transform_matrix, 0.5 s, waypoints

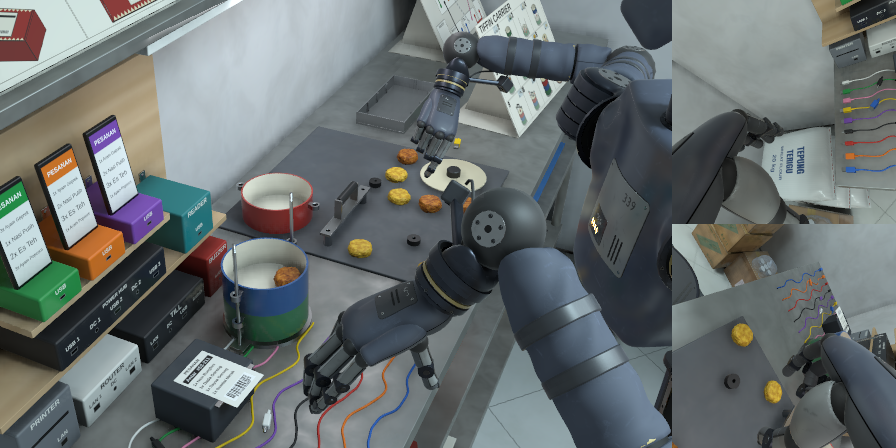R 258 -517 176, 29 -7 -95, 21 98 -1, 40, tips 15 9 125, 15 84 125, 6 44 74, -10 40 66, -21 39 59. L 475 270 375, 0 0 -100, -100 0 0, 96, tips 15 12 123, 21 -106 124, 4 -106 125, -13 -107 122, -28 -104 102. Base. Camera 575 861 973, -8 -82 -56, -100 9 2
right matrix: -0.935 0.208 0.289 0.258 0.196 0.978 -0.070 -0.517 -0.297 -0.009 -0.955 0.176; gripper: 0.040; thumb: 0.015 0.009 0.125; index: 0.015 0.084 0.125; middle: 0.006 0.044 0.074; ring: -0.010 0.040 0.066; little: -0.021 0.039 0.059
left matrix: 0.000 -1.000 -0.002 0.475 -1.000 0.000 0.000 0.270 0.000 0.002 -1.000 0.375; gripper: 0.096; thumb: 0.015 0.012 0.123; index: 0.021 -0.106 0.124; middle: 0.004 -0.106 0.125; ring: -0.013 -0.107 0.122; little: -0.028 -0.104 0.102
base: 0.000 0.000 0.000

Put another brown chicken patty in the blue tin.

right matrix: -0.864 0.301 0.404 0.225 0.271 0.954 -0.132 -0.604 -0.424 -0.004 -0.905 0.089; thumb: 0.015 0.010 0.125; little: -0.022 0.039 0.059
left matrix: 0.000 -1.000 -0.001 0.475 -1.000 0.000 0.000 0.270 0.000 0.001 -1.000 0.375
